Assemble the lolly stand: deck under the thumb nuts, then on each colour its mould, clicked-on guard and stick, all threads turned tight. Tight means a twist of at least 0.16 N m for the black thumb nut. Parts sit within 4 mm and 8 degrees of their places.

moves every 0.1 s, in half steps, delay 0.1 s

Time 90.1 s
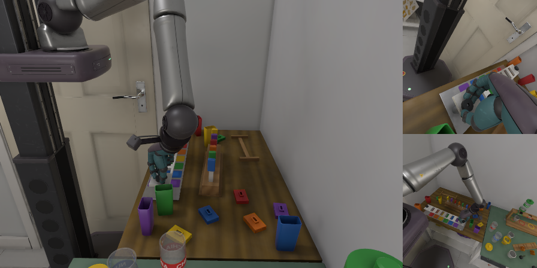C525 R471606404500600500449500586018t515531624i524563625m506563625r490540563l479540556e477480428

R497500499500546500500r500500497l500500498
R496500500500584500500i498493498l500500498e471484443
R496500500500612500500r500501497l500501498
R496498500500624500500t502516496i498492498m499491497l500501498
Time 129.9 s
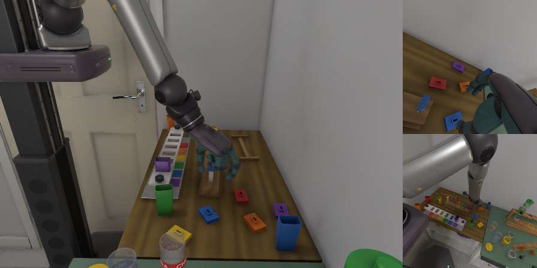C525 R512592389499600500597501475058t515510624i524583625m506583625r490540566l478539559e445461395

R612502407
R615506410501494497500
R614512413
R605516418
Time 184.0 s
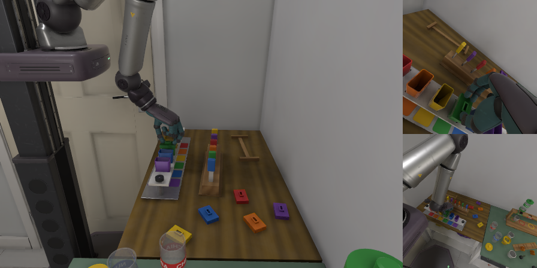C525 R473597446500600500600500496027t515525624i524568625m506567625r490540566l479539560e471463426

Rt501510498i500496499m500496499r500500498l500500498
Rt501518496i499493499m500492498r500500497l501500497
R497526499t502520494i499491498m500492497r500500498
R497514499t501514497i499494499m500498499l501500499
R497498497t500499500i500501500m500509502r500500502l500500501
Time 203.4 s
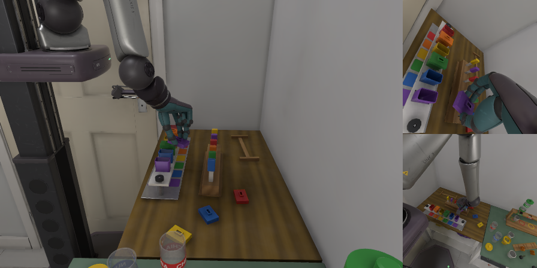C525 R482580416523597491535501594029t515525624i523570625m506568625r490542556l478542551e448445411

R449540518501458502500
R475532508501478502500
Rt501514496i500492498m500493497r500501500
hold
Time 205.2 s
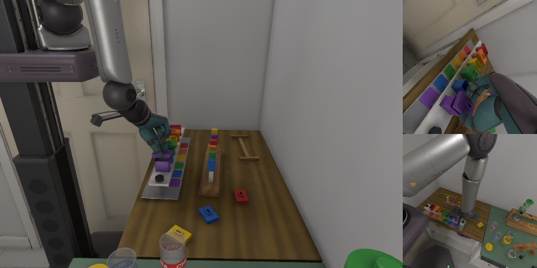C525 R470594421541591491504508600029t515524624i524569625m506568625r490543556l478542551e446456399

R503504497
R504502494
R503504492505502502500
R502506495511500506500
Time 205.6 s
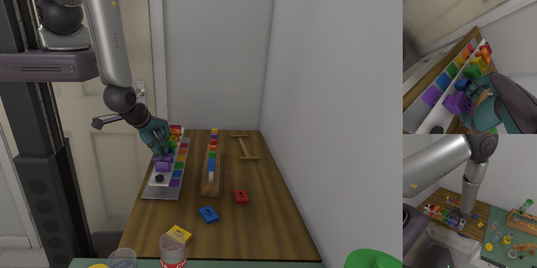C525 R471596421542590489503510599030t515524624i524569625m506568625r490543556l478542551e446458398

R502506495520500512500
R502504495525500514500
R500502496520500512500
R497502499
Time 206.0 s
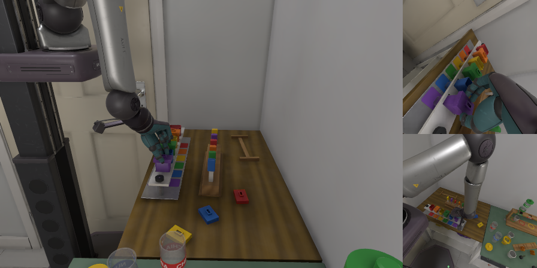C525 R471597420536593499504500600030t515524624i524569625m506568625r490543556l478542551e450461399

hold
hold
hold
R497502503
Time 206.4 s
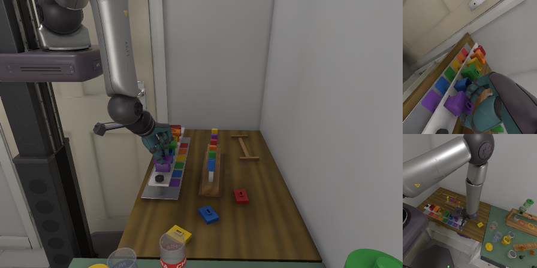C525 R471598420534594503503496600030t515524624i524569625m506568625r490543556l478542551e451462399

R497504503t501512497i499494498m500495498
Rt500504499i500498499m500498499e494504491
Rt500499500i500501500m500501500
Rt500497500i500503500m500503500
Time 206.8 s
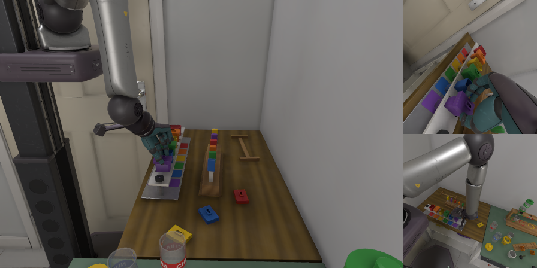C525 R471598421534594503503496600030t515524624i524570625m506568625r490543556l478542551e451463399

Rt500495500i500505500m500505500
hold
Rt500498500i500502500
Rm500502500r500498503l500499503
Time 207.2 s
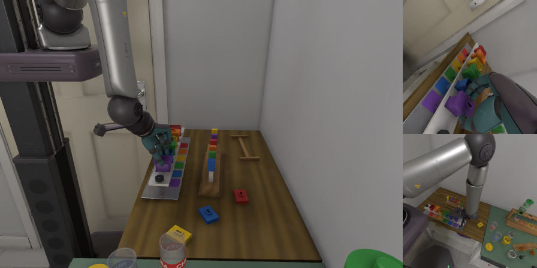C525 R471598420534594503503496600040t515519624i524574625m506573625r490543556l478542551e450463398

R499496503499500503500r500497504
R501484502498500518500r500498506l501498506
R505472502497500537500t501506500i500495500m500494500r500499507l501498507
R510472503496498549500t501512500i500489500m500488500r500500506l501499505
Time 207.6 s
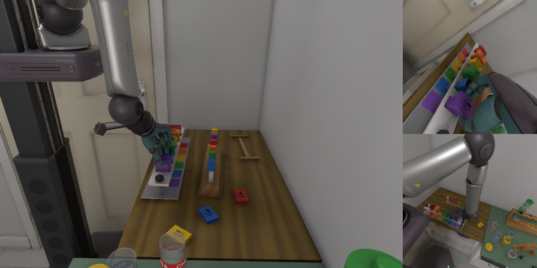C525 R471598420531595503504496600041t514519624i524575625m506575625r490540560l478540555e452462400

R510484505494498552500t500505500i500494500m500495500
R506496504495500536500t500506499m500498499r500501500
R501504502t500502500i500496500m500496500r500500501
Rm500496500r500500501
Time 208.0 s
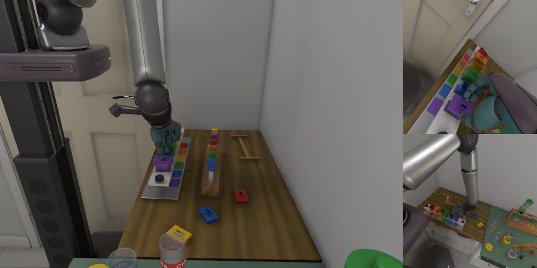C525 R472595421502600500503500600025t515527624i524567625m506567625r490540566l479539560e463459416

Rt500502500m500496500
Rt500503500i500497500m500498500
R498500501t500505499i499497499m500497499r500500499l500500499
Rt500502500i500499500m500499500l501500500
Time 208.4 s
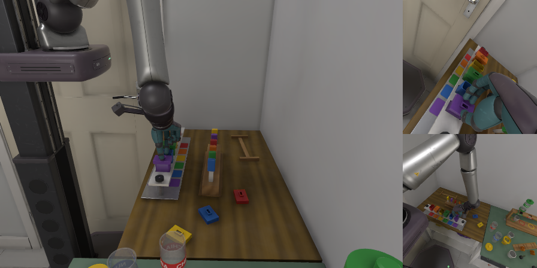C525 R472595421500600500504500600017t515530624i524562625m506562625r490540567l479539560e464460417

Rt500505499i499497499m500497499l500500499
Rt500499501i500501501m500501501l500500501
R498500501t500505498i500498499m500497499r500500499l500500499
R498508501t500498501i500502501m500501501r500500501l500500501
R498516501
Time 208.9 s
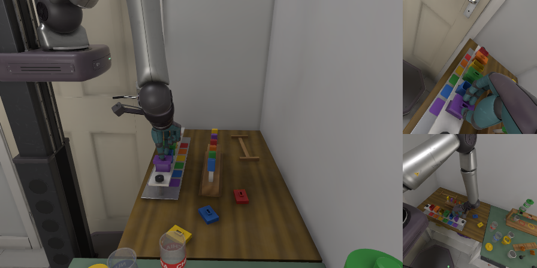C525 R472595421500600500504500600011t515534624i523560625m506560625r490540566l479539559e464460417

R498524501i500501501m500502501r500500501
R498526501500500500500t500497501
R498526501t499496501i501501500
Ri501502500m500502500
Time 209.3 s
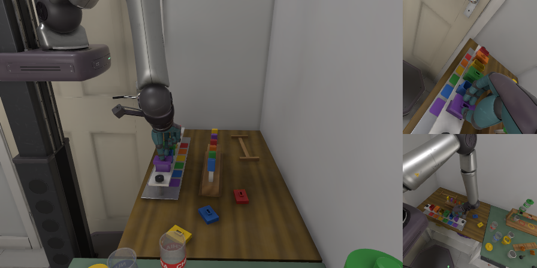C525 R472597421500600500504500600011t515534624i523560625m506560625r490540567l478539560e465461416

R497526499i501503501m500502501
Rt499496502
Rt500501500i500501500m500499500r500500499l501500499
R497524499t500503499i500499500m500498499r500500498
R497512499t500501500i500501500m500500499
R497496499t500495501i500505501m500505501r501500500
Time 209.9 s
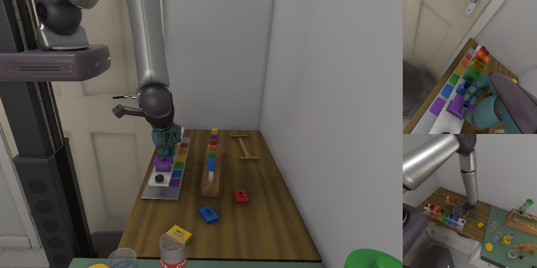C525 R472597421500600500504500600011t515534623i523560624m506559624r490540565l479539559e465461417

R500482494500504500500t500479501i501519501m500521501r500500501l500500501
R502468484502514499500t500470501i501523501m500525501e480476493
R509468458502536499500t500478500i500520500m500519500e471478475
R516476431500556500500t500490500i499510500e464488458
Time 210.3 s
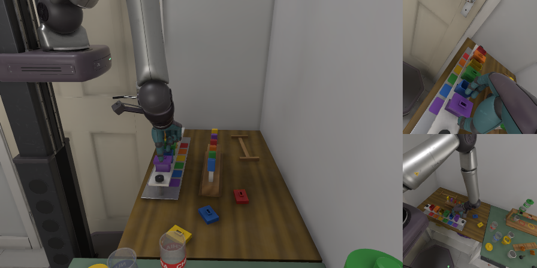C525 R472593419500600500509500600054t515512625i524580626m506581625r490540566l479539560e463459417

R522490414500572500500
R524500413500578500500
R522506418500582500500
R520508424499582498500
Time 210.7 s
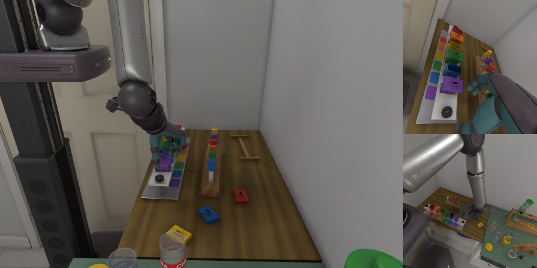C525 R476592404499600500551500586064t515507624i523587626m506586625r490540566l479539560e457458409

R519510428499582498500
R518512431499582498500e468508463
R519516433500582500500e469508465
R517520433498582501500
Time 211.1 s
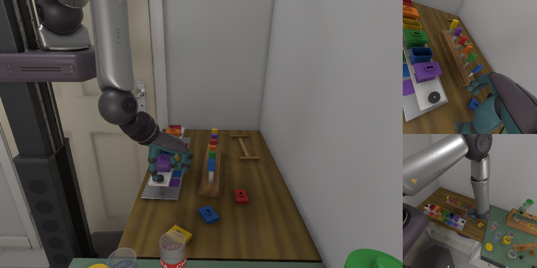C525 R480594391500600501587500550064t515507625i523587626m506586625r490540566l479539560e452459402

R518524435498582501500
R518528435497580499500
R518534435497580499500
R518542435497580499500
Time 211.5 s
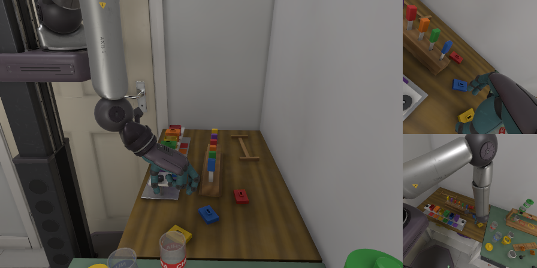C525 R484599379500600501600500502064t515507625i523587626m506586625r490540566l479539560e448462397

R515554440500580500500
R515564449500576500500
R510562466498560501500
R506554483498542501500
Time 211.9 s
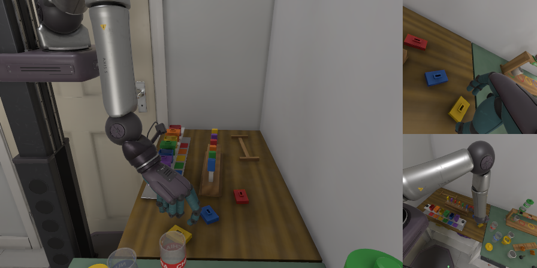C525 R487609368500600501589500455064t515507625i523587626m506586625r490540566l479539560e452470396

R502532495498524501500
hold
hold
hold
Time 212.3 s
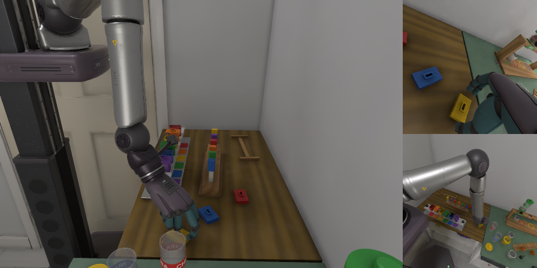C525 R487614366500600501581501442064t515507625i523587626m506586625r490540566l479539560e459477400

R499500503
hold
R499506503
R501516502497500499500
R501526502
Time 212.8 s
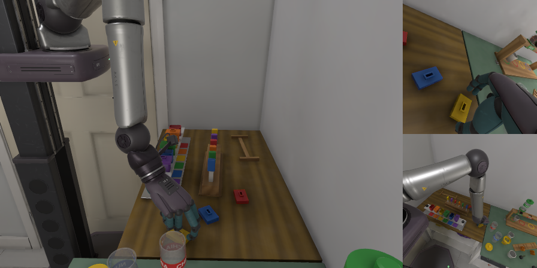C525 R487615366500600501581500442064t515507625i523587626m506586625r490540566l479539560e459478400

R500530500
R498524501
R496514501
R498504501t500511500i500489500m500490500
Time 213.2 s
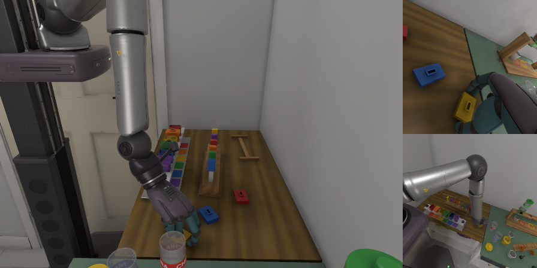C525 R488620366500600500581500442064t515507625i523587626m506586625r490540566l479539560e461483400

hold
Rt500502500i500500499m500499500
Rt500511499i500498499m500497499r500500498l500500498
Rt501519497i500493499m500492498r500500497
